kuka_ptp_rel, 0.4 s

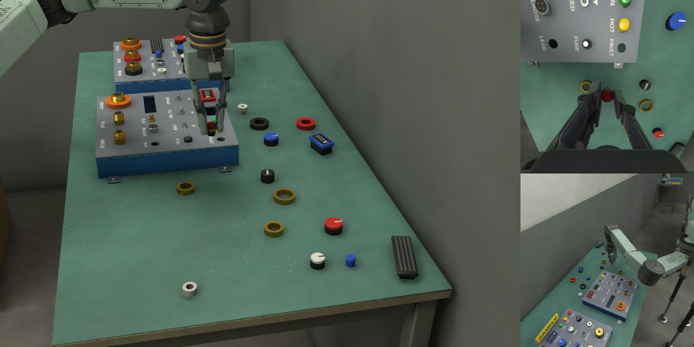R joints -52 101 77 110 75 98 47, 675 -38 129, 0 -1 -100, 95 -31 0, 19. Torso joints 618. Base. Camera 220 -1000 664, 43 74 -52, 87 -50 1

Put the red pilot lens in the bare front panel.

PTP_REL {A1 -1.65, A2 -2.34, A3 3.06, A4 -7.34, A5 4.14, A6 -0.58, A7 9.85}
GRIP(13.2)
